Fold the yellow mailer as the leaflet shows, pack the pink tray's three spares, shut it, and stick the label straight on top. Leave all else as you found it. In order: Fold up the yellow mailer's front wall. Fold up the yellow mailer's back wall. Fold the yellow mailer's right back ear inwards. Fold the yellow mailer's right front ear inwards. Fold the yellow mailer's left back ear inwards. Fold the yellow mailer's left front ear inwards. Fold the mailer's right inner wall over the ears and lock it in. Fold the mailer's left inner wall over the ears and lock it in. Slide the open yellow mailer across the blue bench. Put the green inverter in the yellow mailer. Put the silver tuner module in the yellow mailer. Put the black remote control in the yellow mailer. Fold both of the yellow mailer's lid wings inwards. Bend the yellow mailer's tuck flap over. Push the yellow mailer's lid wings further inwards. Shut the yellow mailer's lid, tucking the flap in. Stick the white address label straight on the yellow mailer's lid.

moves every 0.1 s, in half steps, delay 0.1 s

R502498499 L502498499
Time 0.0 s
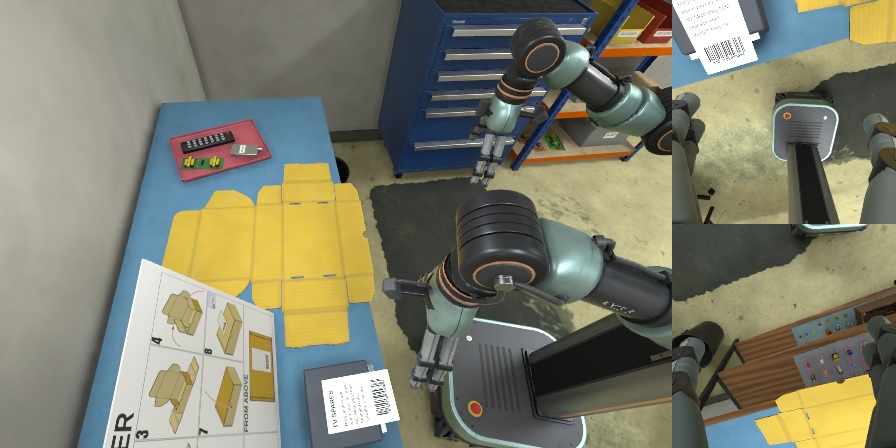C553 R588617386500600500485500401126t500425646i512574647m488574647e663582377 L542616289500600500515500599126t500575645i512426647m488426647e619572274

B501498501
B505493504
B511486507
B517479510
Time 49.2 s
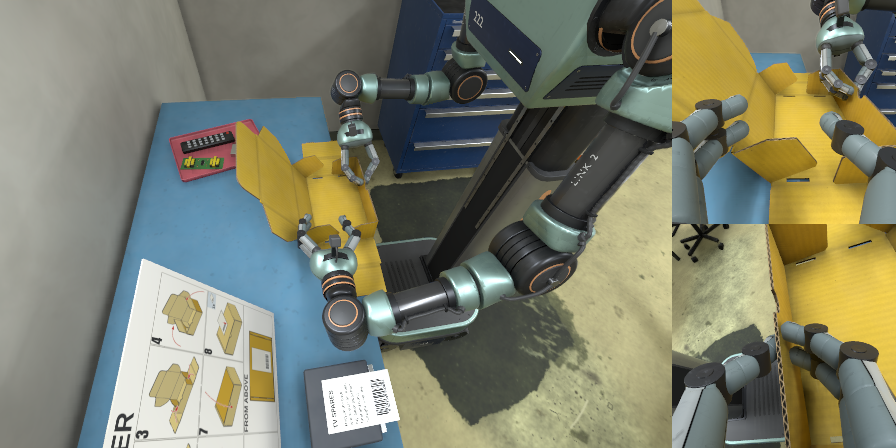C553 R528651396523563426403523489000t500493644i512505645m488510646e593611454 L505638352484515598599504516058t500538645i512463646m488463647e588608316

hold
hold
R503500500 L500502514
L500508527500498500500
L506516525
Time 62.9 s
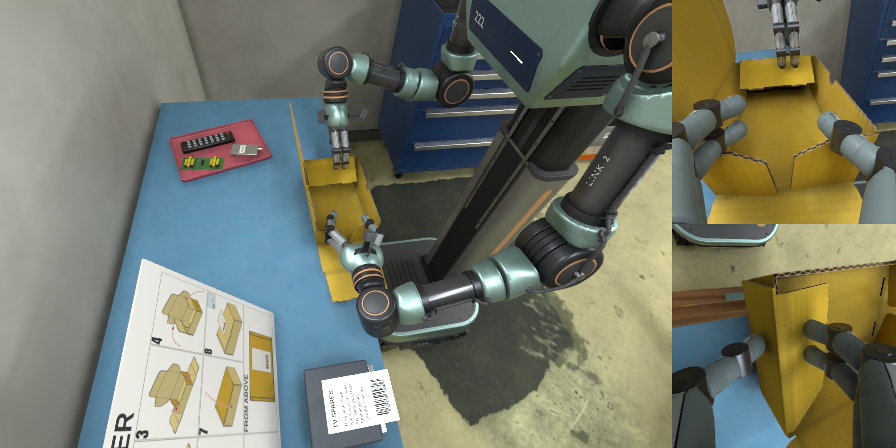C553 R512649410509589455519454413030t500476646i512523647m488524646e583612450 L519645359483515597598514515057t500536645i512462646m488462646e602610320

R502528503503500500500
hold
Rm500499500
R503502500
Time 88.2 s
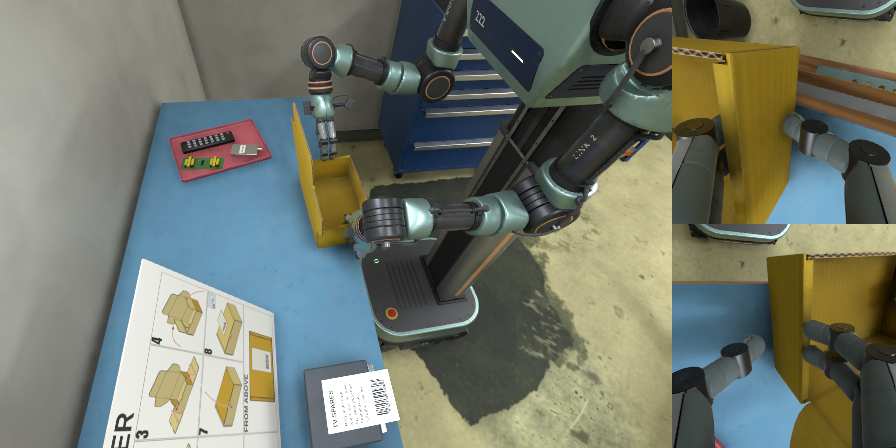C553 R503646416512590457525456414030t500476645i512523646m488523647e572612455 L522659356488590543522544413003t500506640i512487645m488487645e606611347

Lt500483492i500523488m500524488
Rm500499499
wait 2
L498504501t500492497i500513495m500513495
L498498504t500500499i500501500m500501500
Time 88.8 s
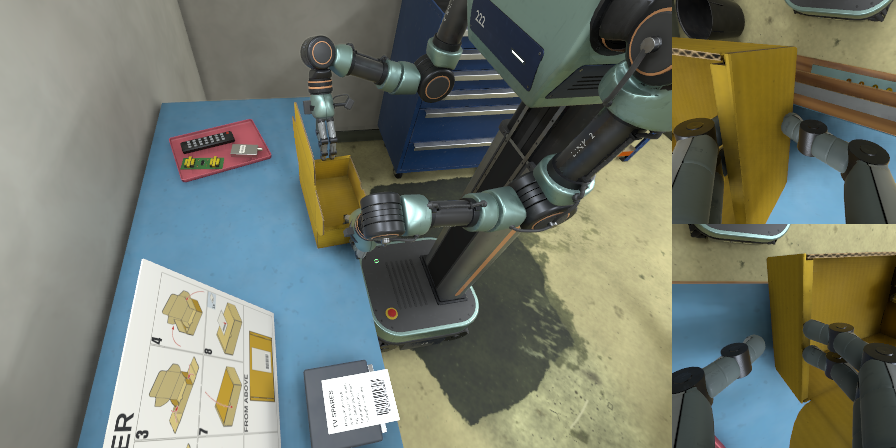C553 R503646416512590457525456414030t500476645i512523647m488523646e572612455 L522660356489591541523542412002t500506640i512486645m488486645e605611349

Rm500499500 L498494504502500499500t500501500i500499500m500499500
L498492504504500499500t500502500i500497500m500497500
L498492504506502501500t500502500i500496500m500496500
L498488504t500506501i500494500m500494500
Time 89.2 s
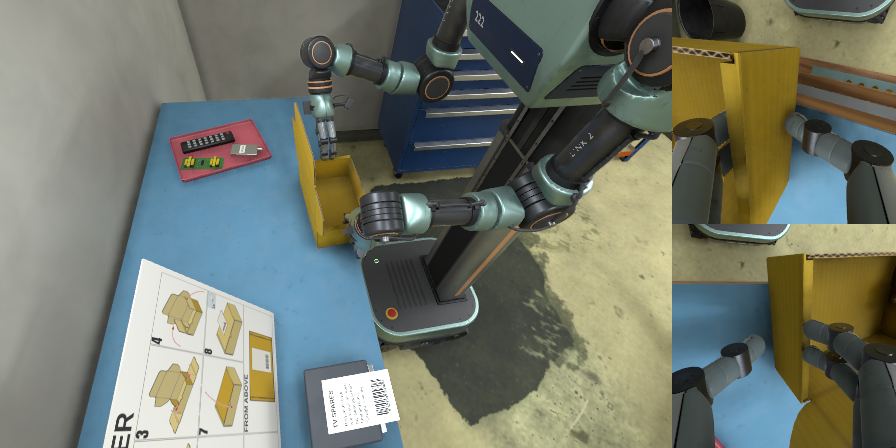C553 R503646416512590457525456414030t500476645i512523647m488523646e572612455 L522659357490590541523543413008t500510641i512485646m488485646e605611349

Ri500493501m500500501 L492468503503500500500t500510502i500495500m500494500
L490450503t500513504i500496501
L488442501t500511504i500497501m500497501
L490444500502500499500t500505502
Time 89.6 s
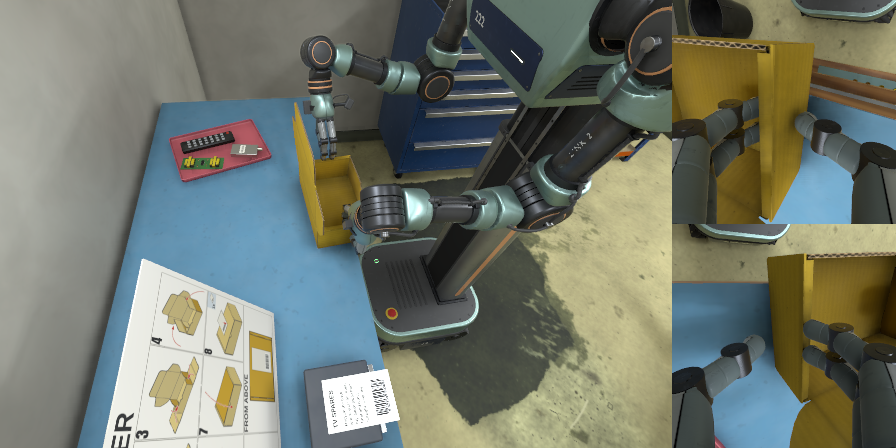C553 R503646416512590457525456414030t500476645i512523647m488523646e572612455 L521652357489589543522545413023t500520643i512479646m488479646e603611349

L494466499
Lt500499500
Ri500492500 L497500500
hold
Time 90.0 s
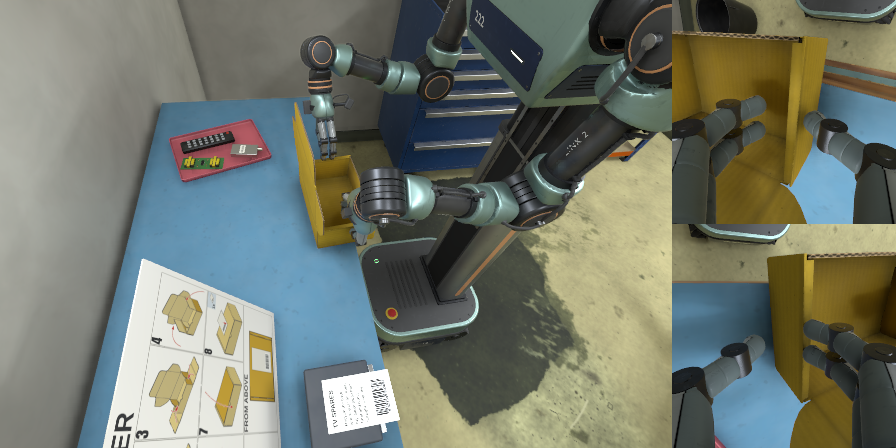C553 R503646416512590457525456414030t500476645i512523647m488523647e572612455 L520644357490589544523545414030t500525645i512478647m488477647e600611350

L498500494
L501500474496500501500
L504500458493500500500
L504506468494500499500
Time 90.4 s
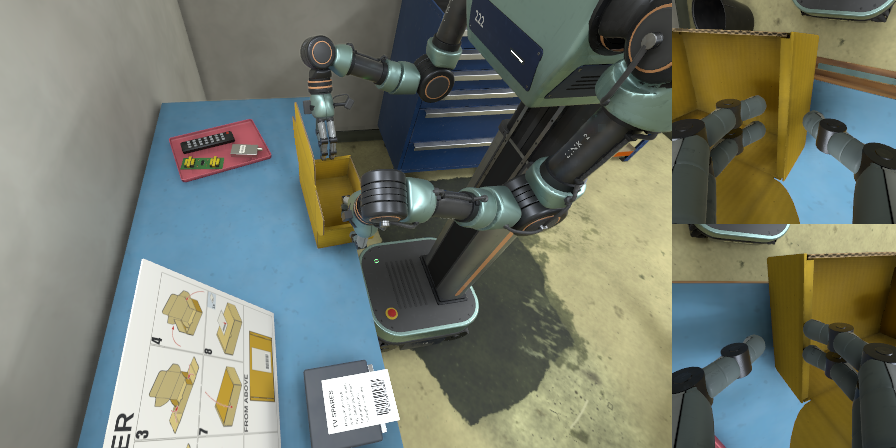C553 R503646416512590457525456414030t500476645i512523647m488523647e572612455 L520644354489590542522543413030t500524645i512478647m488477647e600612347

L502516489
Ri500493500 L498520501
L498524501
L498530501i500500501
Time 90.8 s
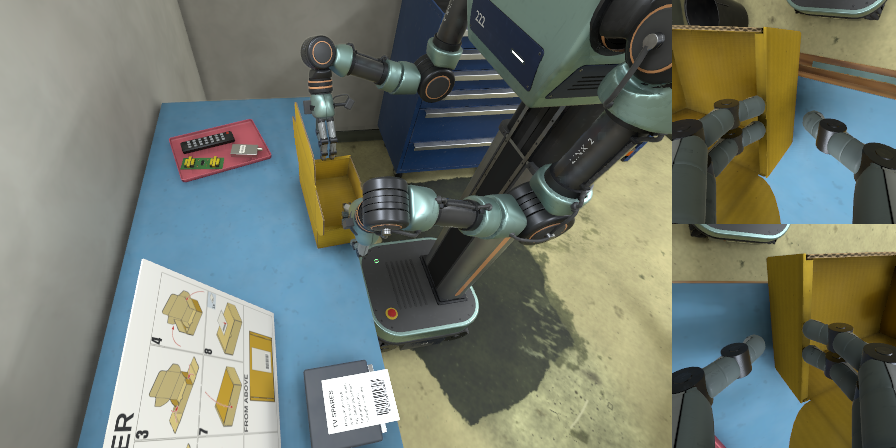C553 R503646416511590457525456414030t500476645i512523647m488523646e572612455 L520646351489590541522543412030t500524645i512477645m488477647e601612343

L498536501
hold
Ri500493500 Li500502504m500501500
Rm500501501 L500532503
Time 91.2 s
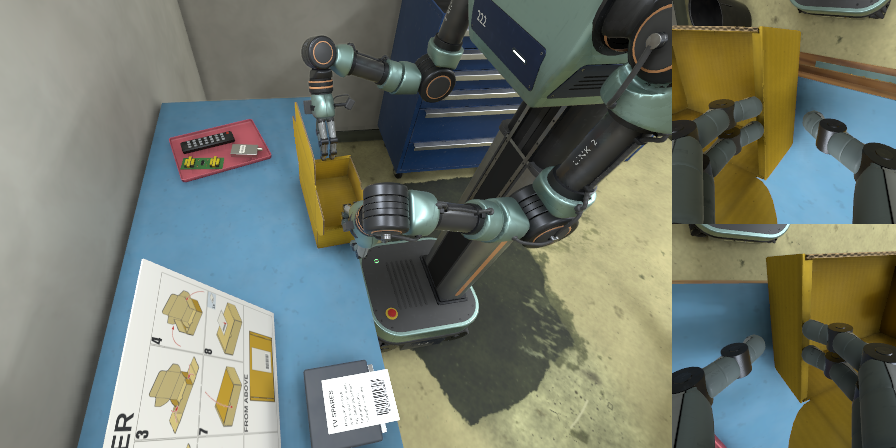C553 R503646415511590457525456414029t500476645i512523647m488522646e572612455 L520647351489590543521545413032t500524645i512475644m488476647e602612341

Lm500502500
R503522500 L500530503i500503505
R503516500i500494500 L500520503m500502500
R504508499504502499500 L500510503i500503505
R504500499 L502500503493498497500i500503504m500502500
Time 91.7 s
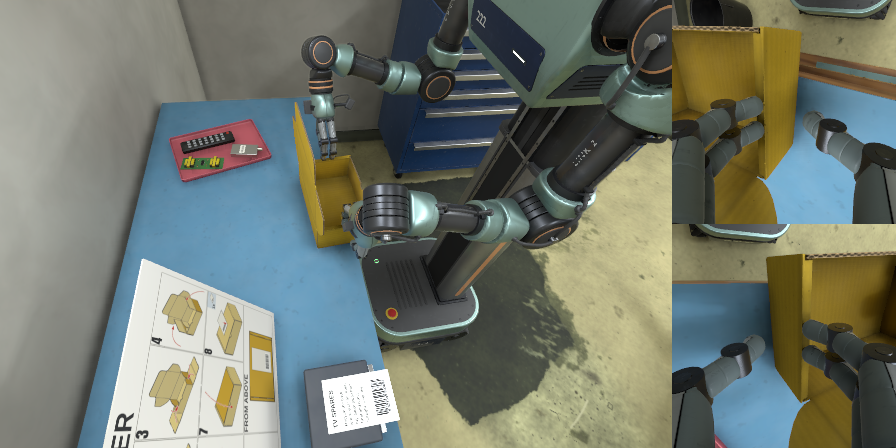C553 R503645416511590458524456413030t500476645i512523647m488523647e572612455 L520646351489589543522545413031t500524645i512476645m488476647e602612341

R505492497 L502492506m500502500
R508492484503502500500m500500499 L497492520m500501500
R510496473i500501499 L494496529i500500499m500499500
R510512480501500502500i500504500 L498512521i500499498
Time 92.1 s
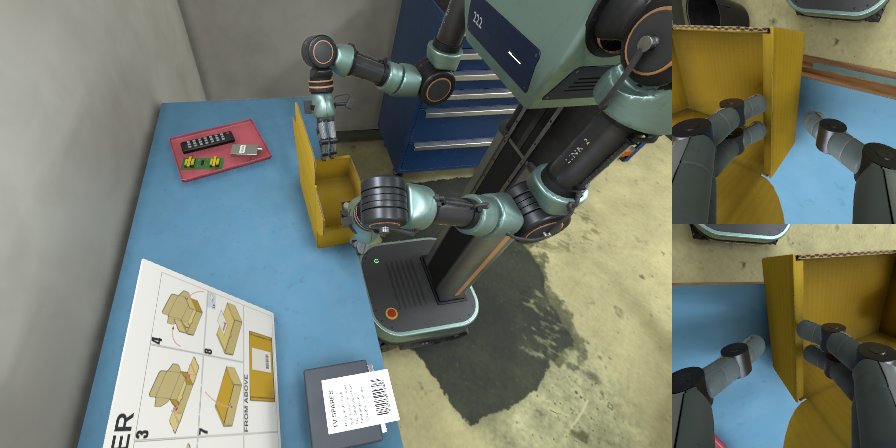C553 R504644414511590459523457412027t500476645i512518647m488523647e573612451 L520645353490591541523542412029t500524645i512478649m488478646e601612345

R506528491i500505500 L501528509
R503536498 L501534502i500499498
R501534502 L502534499i500499499
R498522514 L506524488
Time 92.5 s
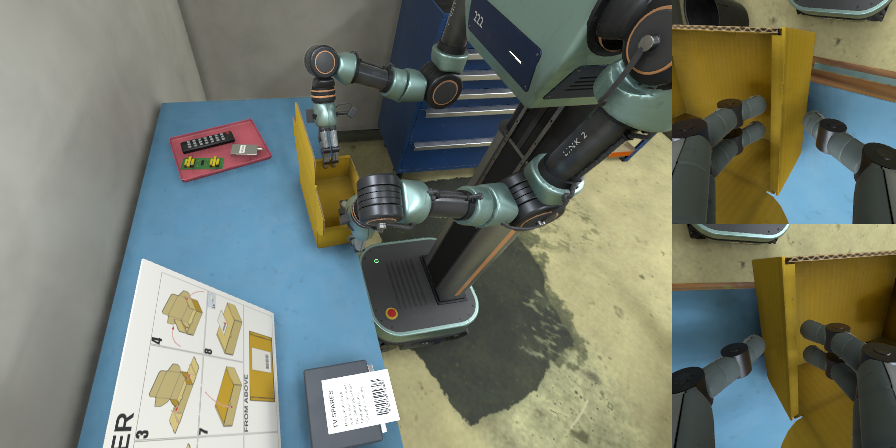C553 R505649411511591459523458412029t500476645i512522646m488523646e576612448 L519650356490591541523542412030t500524646i512478647m488477647e601611350

R493510522i500501500 L505510477
R484502509500502500500 L489502474
R473500493500504500500 L468500476500504500500
R467500484501506502500i500496499m500496499 L457500474500506500500i500504499m500504499
